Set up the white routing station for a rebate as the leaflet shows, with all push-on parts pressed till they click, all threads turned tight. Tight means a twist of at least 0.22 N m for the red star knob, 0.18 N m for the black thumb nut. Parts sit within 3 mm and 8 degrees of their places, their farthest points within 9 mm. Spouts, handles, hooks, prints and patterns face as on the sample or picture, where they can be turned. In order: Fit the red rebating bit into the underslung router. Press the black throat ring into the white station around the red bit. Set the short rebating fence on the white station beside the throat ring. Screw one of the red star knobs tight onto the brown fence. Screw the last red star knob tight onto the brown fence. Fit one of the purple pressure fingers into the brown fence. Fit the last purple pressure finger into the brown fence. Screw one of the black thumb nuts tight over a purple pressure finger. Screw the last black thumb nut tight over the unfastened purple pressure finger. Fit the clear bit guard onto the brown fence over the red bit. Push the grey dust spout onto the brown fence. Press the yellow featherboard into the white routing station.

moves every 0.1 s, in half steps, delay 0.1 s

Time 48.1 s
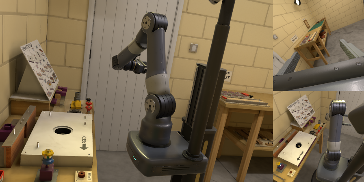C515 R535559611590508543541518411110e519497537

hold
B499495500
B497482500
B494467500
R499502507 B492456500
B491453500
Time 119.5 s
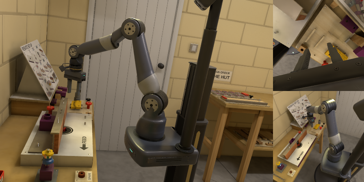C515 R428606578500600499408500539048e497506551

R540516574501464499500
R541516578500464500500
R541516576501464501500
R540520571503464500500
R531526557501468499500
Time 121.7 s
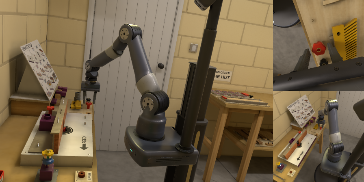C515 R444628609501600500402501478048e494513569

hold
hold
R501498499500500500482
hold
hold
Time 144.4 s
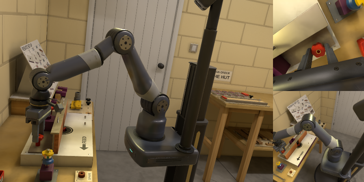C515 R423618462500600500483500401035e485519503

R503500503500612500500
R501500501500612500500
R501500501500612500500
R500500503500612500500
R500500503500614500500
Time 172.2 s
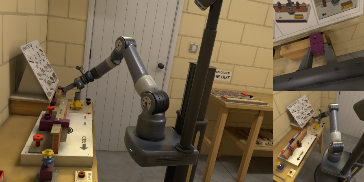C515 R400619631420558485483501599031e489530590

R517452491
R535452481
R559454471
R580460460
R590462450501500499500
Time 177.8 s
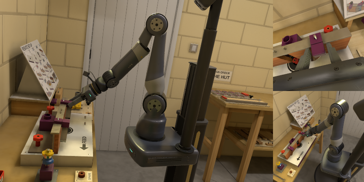C515 R434605534423563486483501598044e523497537

R516472504503492500500
R516470507506490500500
R517472514510488498496
R516478538511484497500
R514490561514480494500
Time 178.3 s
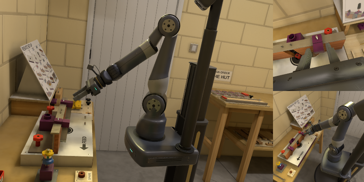C515 R438597537425564483474495596040e536496536

R507508579518476490500
R502524588520472485500
R500530592519472483500
R500530589519472483500
R502528585519474483500
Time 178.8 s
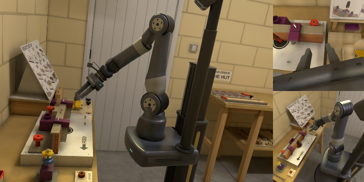C515 R439601559438575477451486586040e528497540

R502526585519474483500
R502524582519474483500
R502524582519474483500
R500524583519474483500
R500524583518474481500
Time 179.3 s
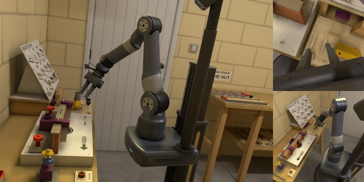C515 R440608581457587477428482568040e515500552

R503524583519474480500
R503522583519474483500
R500522583519474483500
R500522583518474481500
R500522586518474481500
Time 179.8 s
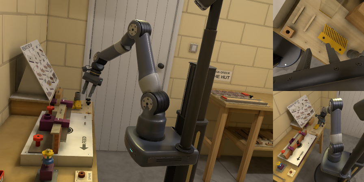C515 R440614604478596484411487544040e504507565

R502522585518474481500
R501524571518476484500
R502526555517480486500
R502528535514482486500
R502530521511486488500
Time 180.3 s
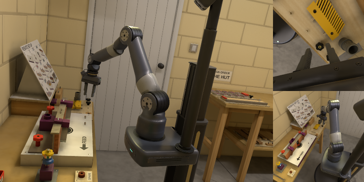C515 R441621623496600496403497522040e495516575

R502530510506492494500
R503524503
R501514501503500500500
R501504499
R500500497500500500500
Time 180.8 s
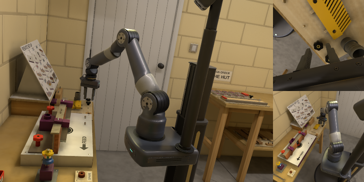C515 R441627625500600500401500517040e491519578

hold
hold
R501508499
R501518499
R501524499
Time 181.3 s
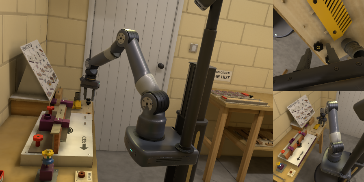C515 R441629625500600500401501517040e491520578

R500522500
R501516499
R501510499
hold
hold
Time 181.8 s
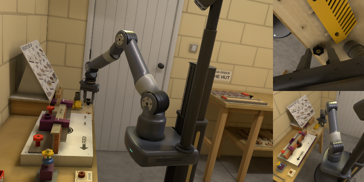C515 R441633625500600500401500517040e489522579

R500500500500500500482
hold
hold
R501498499
R501498499500500500492
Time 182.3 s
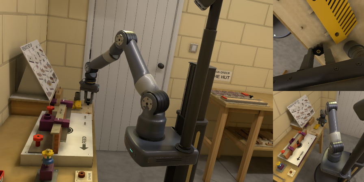C515 R441633625501600500401501517026e489522580

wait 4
R501498499
hold
hold
R501482499501498501500
R503464497501496501500
R503452494500490500500
R501446490500482500500
R501436473500474500500
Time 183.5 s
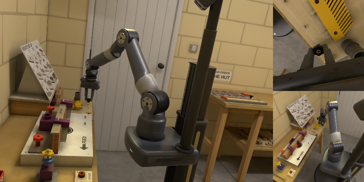C515 R441627625500600500401500513026e491519577

R500432450500470500500
R500444425500466500500
R497462408499464499500
R497472400499464499500
R498476398499464499500
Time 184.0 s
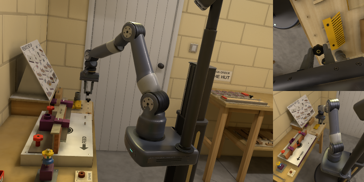C515 R440612607500600500402500481026e499508562

R500476402500464500500
R498476404500464500500
R498478404499464499500
R500478402499464499500
R500478402497464500500
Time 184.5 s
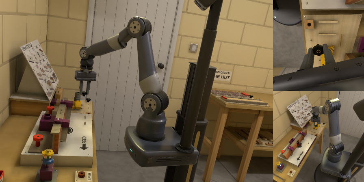C515 R440606583501600501412501452026e504503551

R500478405497464500500
R498478407500464500500
R498478404500464500500
R498478404497464500500
R498478407497464500500
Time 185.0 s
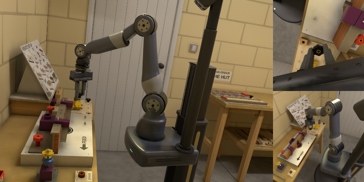C515 R439600557500600501434501425026e511500541

R498476404500462500500
R498476404500462500500
R498478404497464500500
R497478405497464500500
R498478407499464499500
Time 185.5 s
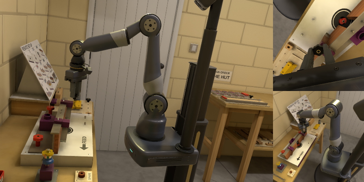C515 R438594531500600501463501407026e514499535

R498478404500464500500
R498478404499464501500
R500478405497464500500
R498476404499464499500
R497476402500464500500
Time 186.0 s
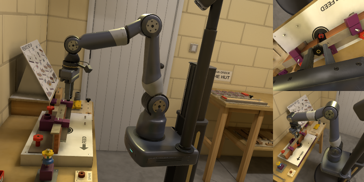C515 R437588505500600500497500400026e513499529

R498482404499464501500
R500488411497464500500
R500506431499468499500
R500524450500472500500
R499534472500478500500
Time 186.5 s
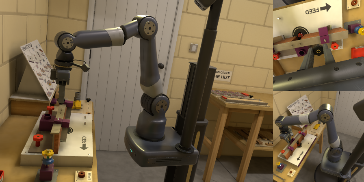C515 R436585480500600500529500404026e507502520

R500532489500482500500
R500528497
R500522500499496501500
R501512501
hold
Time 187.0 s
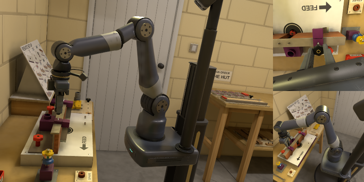C515 R436594476500600501542500409026e504504517

hold
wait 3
R500500503
R499500504
hold
hold
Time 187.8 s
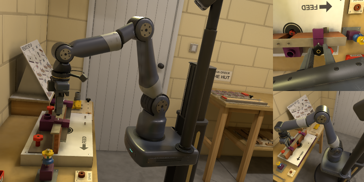C515 R436594476500600500542500409026e504504517

hold
R503504503
R503512503
R501516501
R499516501
R500512503
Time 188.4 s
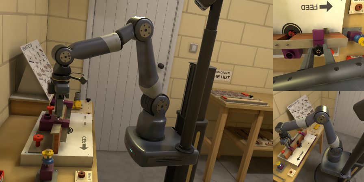C515 R436597476500600500542500409026e503504517

R500508503
R500504503
R500502503
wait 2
R500500503500540500500
R500500503500582500500
